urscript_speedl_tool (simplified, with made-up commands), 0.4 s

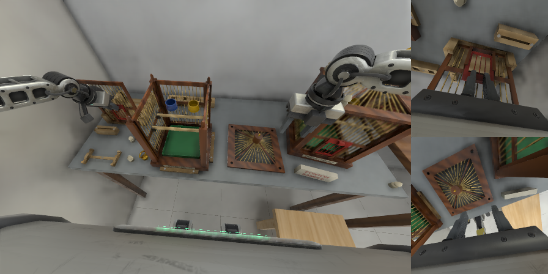R 283 349 269, 0 100 0, 96 0 -27, 54. L -412 423 458, 4 87 49, -100 0 8, 17. Base. Head 4 55. Camera 551, 0 82 58, 100 0 0

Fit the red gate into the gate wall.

right: speedl(in_tool([0.000, 0.000, 0.000, 0.00, 0.00, 0.00]), a=5)
right: rq_move(130)
left: speedl(in_tool([0.014, 0.000, 0.026, 0.00, 0.00, 0.00]), a=5)
left: rq_move(255)
set_base([0.000, 0.000, 0.000])
set_head([0.00, 0.00])
